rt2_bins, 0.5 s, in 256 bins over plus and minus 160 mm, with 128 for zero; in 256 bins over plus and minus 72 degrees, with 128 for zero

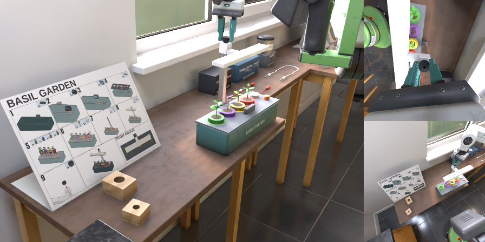R 733 -192 333, 0 0 -100, 100 3 0, 27. Base. Camera 423 976 604, 33 -83 -44, -93 -38 2

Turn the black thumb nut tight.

0 128 128 129 128 129 39 153 128 128 128
